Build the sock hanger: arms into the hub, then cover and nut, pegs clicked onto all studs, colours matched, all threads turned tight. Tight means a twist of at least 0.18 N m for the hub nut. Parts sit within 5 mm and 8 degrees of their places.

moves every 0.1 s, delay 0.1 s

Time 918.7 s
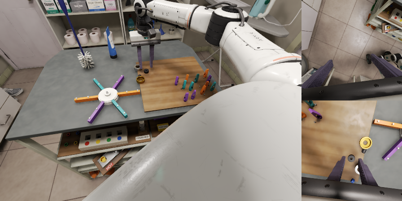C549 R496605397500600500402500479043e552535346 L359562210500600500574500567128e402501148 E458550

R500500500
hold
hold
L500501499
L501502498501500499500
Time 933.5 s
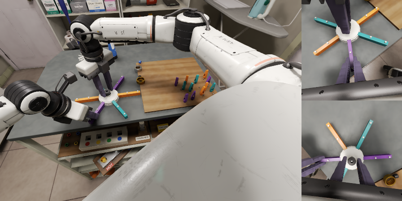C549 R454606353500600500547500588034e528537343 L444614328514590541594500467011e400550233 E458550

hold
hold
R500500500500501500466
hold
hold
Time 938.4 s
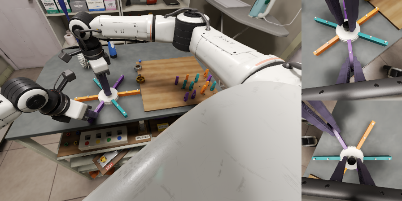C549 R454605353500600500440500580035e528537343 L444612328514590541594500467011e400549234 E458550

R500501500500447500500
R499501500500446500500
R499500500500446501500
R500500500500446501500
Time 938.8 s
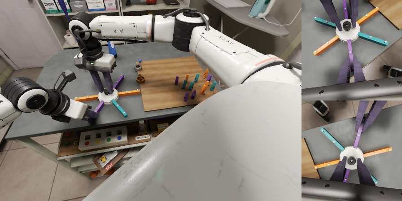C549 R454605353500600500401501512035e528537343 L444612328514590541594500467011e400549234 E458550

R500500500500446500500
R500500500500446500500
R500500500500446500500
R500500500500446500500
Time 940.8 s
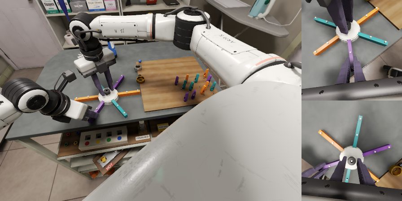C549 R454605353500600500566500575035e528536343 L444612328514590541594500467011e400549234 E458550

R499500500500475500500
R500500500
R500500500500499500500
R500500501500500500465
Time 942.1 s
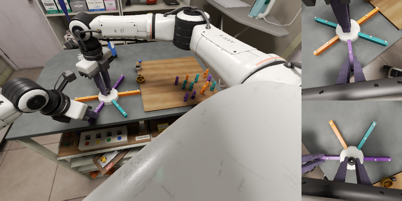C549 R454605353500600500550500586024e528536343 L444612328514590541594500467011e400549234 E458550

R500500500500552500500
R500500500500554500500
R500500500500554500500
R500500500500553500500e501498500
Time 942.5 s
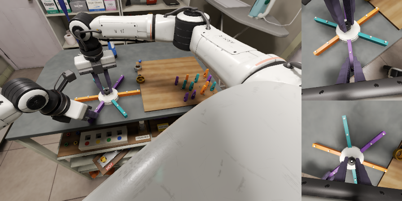C549 R454605353500600500596500528024e528536343 L444612328514590541594500467011e400549233 E458550

R500500500500553500500
R499501500500554500500
R499501500500554500500
R499500500500554500500
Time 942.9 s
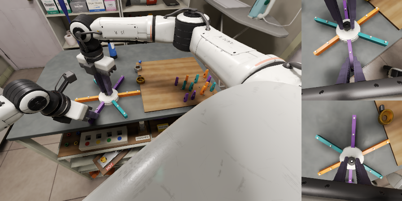C549 R454606353500600500586500449024e528537343 L444613328514590541594500467011e400549234 E458550

R499500500500554500500
R499501500500554500500
R500501500500554500500
R500500500500554500500e500498501
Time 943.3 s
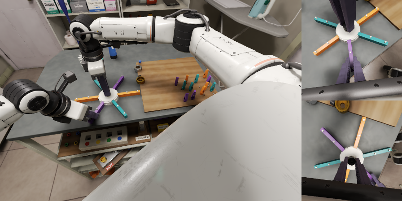C549 R454606353500600500521500402024e528538343 L444613328514590541594500467011e400549233 E458550

R500500500500554500500
R500500500500554500500
R500500501500554500500
R500500500500554500500
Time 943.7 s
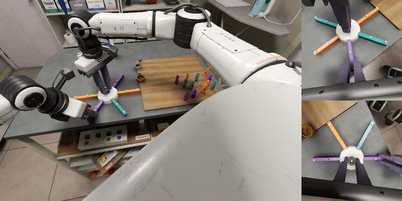C549 R454603353500600500442500418024e528535343 L444610328514590541594500467011e400548233 E458550

R500500500500554500500
R500500500500553500500
R500500501500554500500
R500500501500554500500
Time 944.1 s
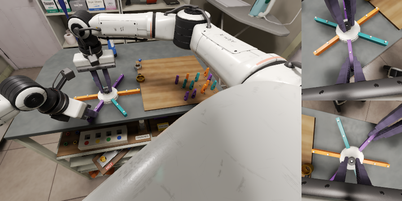C549 R454604353500600500401500486024e528535343 L444610328514590541594500467011e400548234 E458550

R500500501500554500500
R500500500500554500500
R500500500500553500500
R500500500500549500500
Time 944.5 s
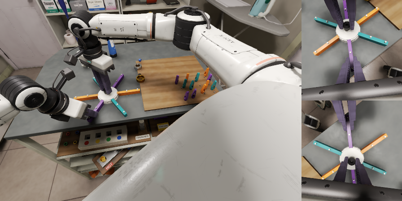C549 R454604353500600500423500564024e528536343 L444610328514590541594500467011e400548234 E458550

R500500500500542500500
R500500500500525500500
R500500500500509500500
hold
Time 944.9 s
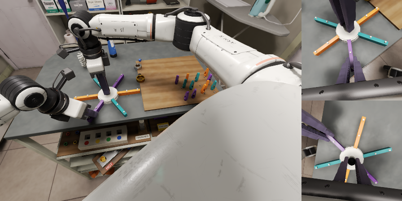C549 R454604353500600500472500596024e528537343 L444610328514590541594500467011e400548234 E458550

hold
R500500500500499500511
hold
R500500500500500500500
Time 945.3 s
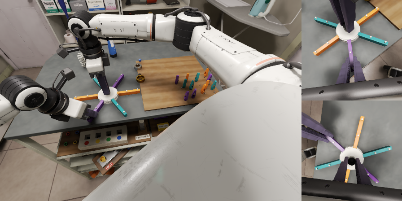C549 R454604353500600500473500596024e528537343 L444610328514590541594500467011e400548234 E458550

hold
hold
hold
R500500500500497500500
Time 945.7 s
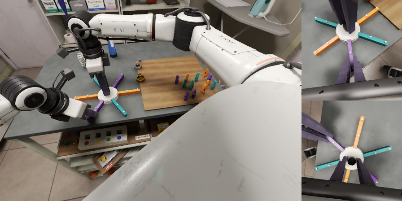C549 R454604353500600500473500596035e528537343 L444610328514590541594500467011e400548234 E458550

R500501500500482500500
R500501500500465500500
R500500501500454500500
R500500501500448500500
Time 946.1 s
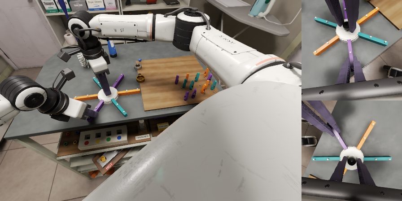C549 R454604353500600500440500580035e528537343 L444610328514590541594500467011e400548234 E458550

R500500500500446500500
R500500500500446500500
R500500500500446500500
R500500500500446500500
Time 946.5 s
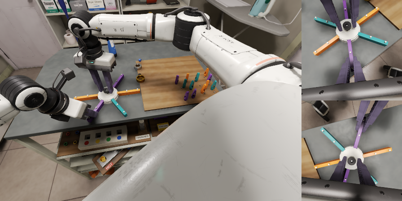C549 R454604353500600500401500511035e528536343 L444610328514590541594500467011e400548234 E458550

R500500500500446500500
R500500500500446500500
R500500500500447500500
R499500500500447500500
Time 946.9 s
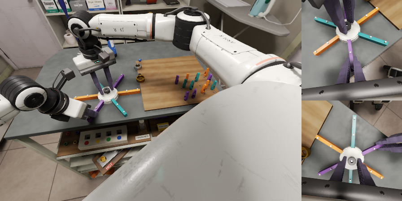C549 R454604353500600500424500434035e528536343 L444610328514590541594500467011e400548234 E458550

R499500500500446500500
R500500500500446500500
R500500500500446500500
R500500501499446500500
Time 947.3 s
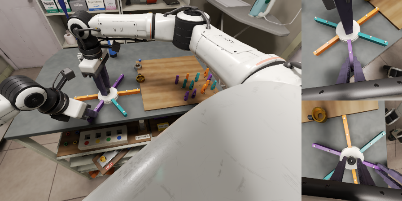C549 R454604353500600500497500400035e528536343 L444610328514590541594500467011e400548234 E458550

R500500501499446500500
R500500500500446500500
R500500500500446500500
R500500500500446500500
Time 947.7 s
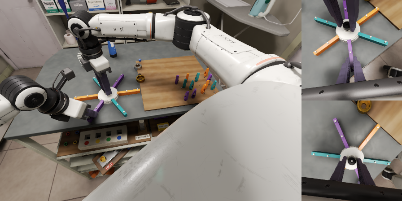C549 R454604353500600500571500430035e528536343 L444610328514590541594500467011e400548234 E458550

R500501500500447500500
R500501500500447500500
R500500500500446500500
R500500500500446500500
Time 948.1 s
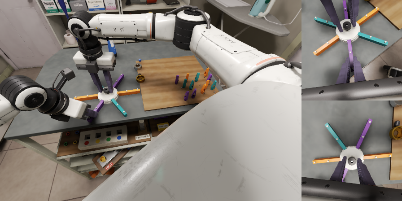C549 R454604353500600500600500504035e528536343 L444610328514590541594500467011e400548234 E458550

R500500500500446500500
R500500500500447500500
R500500501500451500500
R500500501500458500500e499497500
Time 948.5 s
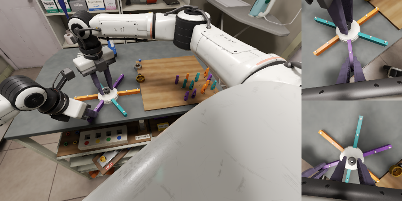C549 R454604353500600500566500575035e528536343 L444610328514590541594500467011e400548234 E458550

R500500500500475500500
R500500499500491500500
hold
R500500500500501500465
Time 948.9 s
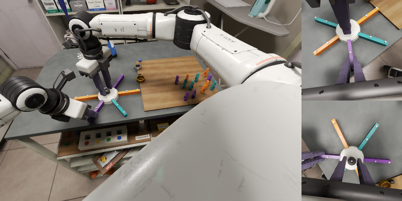C549 R454604353500600500539500592035e528535343 L444611328514590541594500467011e400548234 E458550

hold
R500500501500500500500
hold
hold
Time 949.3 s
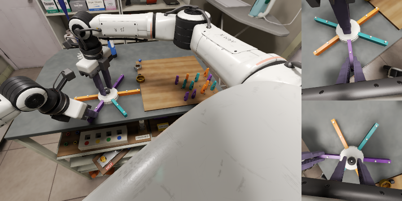C549 R454604353500600500539500592035e528535343 L444611328514590541594500467011e400548234 E458550

hold
hold
hold
R500500500500503500500
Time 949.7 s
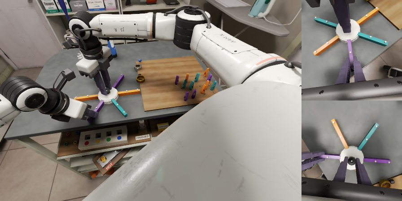C549 R454604353500600500539500592025e528536343 L444611328514590541594500467011e400548234 E458550

R500500500500518500500
R500500500500535500500
R500500500500546500500
R500500500500552500500
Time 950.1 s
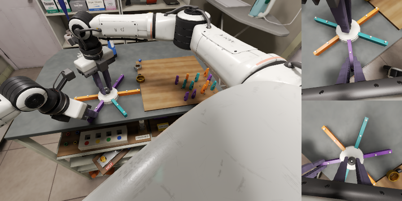C549 R454604353500600500570500572025e528536343 L444611328514590541594500467011e400548234 E458550

R500500500500554500500
R500500500500554500500
R500500500500554500500
R499500500500554500500e499496500
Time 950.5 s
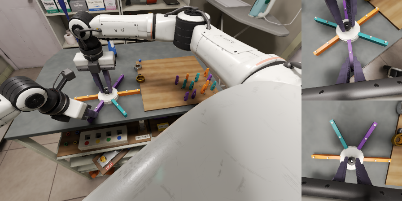C549 R454604353500600500600500498025e528536343 L444611328514590541594500467011e400548234 E458550

R499500500500553500500
R499500500500553500500
R500500500500554500500
R500500500500554500500
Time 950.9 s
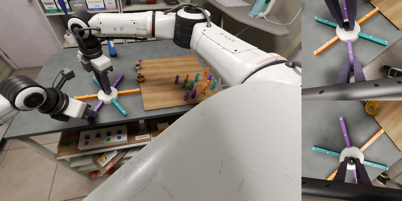C549 R454604353500600500567500426025e528535343 L444610328514590541594500467011e400548234 E458550

R500500500500554500500
R500500500500554500500
R500500500500554500500
R500500500500554500500
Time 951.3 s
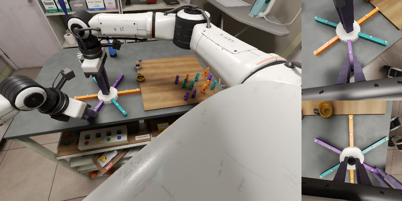C549 R454604353500600500491500400025e528535343 L444610328514590541594500467011e400548234 E458550

R500500500500554500500
R500500500500554500500
R500500501500554500500
R500500501500554500500
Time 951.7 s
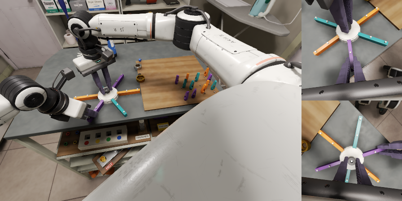C549 R454604353500600500421500439025e528536343 L444610328514590541594500467011e400548234 E458550

R500500500500554500500
R500500500500554500500
R500500500500554500500
R500500500500554500500
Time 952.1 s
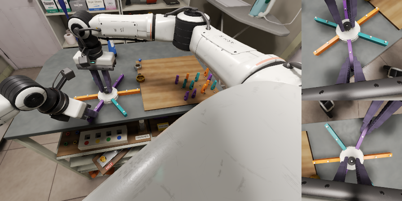C549 R454604353500600500401500517025e528536343 L444610328514590541594500467011e400548234 E458550

R500500500500553500500
R500500500500553500500
R500500500500549500500e500499500
R500500500500542500500
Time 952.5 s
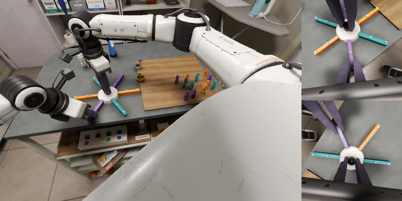C549 R454604353500600500444500583025e528537343 L444610328514590541594500467011e400548234 E458550

R500500500500525500500
R500500500500509500500
hold
hold
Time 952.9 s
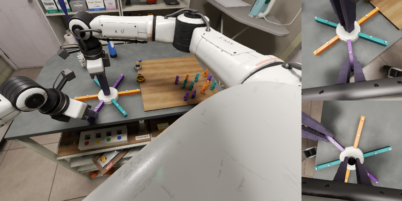C549 R454604353500600500473500596025e528538343 L444611328514590541594500467011e400548234 E458550

R499500501500499500510
hold
hold
R500500500
R500500500500497500500
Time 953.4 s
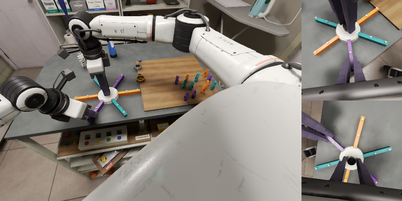C549 R454604353500600500472500596035e528538343 L444611328514590541594500467011e400548234 E458550

R500500500500482500500
R500500500500465500500
R500501500500454500500
R500501500500449500500
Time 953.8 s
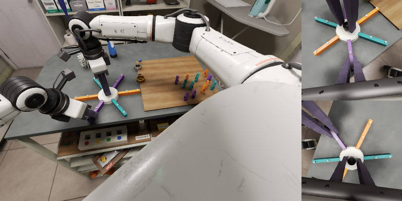C549 R454604353500600500447500585035e528537343 L444611328514590541594500467011e400548234 E458550

R500500500500447500500
R500500500500446500500
R500500500500446500500
R500500500500446500500
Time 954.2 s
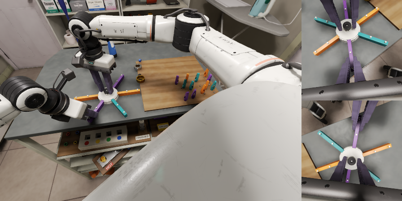C549 R454605353500600500402500521035e528537343 L444611328514590541594500467011e400548234 E458550

R500500500500446500500
R500500500500446500500
R500500500500446500500
R500500500500447500500
